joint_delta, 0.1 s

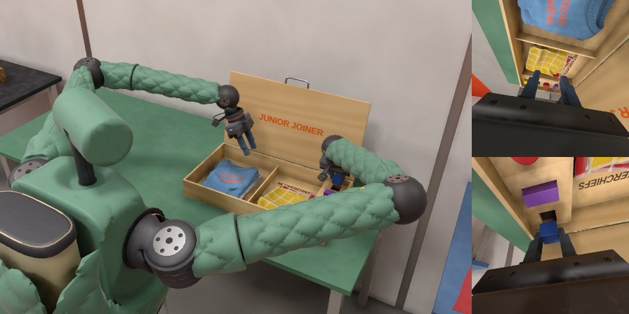R joints 111 52 -124 101 77 -51 51, 889 -353 105, 46 2 -89, -5 100 0, 31. L joints 104 32 -101 105 108 -57 -19, 744 -58 211, 1 -45 -89, 100 4 0, 40. Torso joints 601. Base. Camera -532 -788 1172, 70 44 -56, 52 -85 0

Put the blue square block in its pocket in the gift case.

R495499500498495503502494 L500500500500500500499500 B500500500
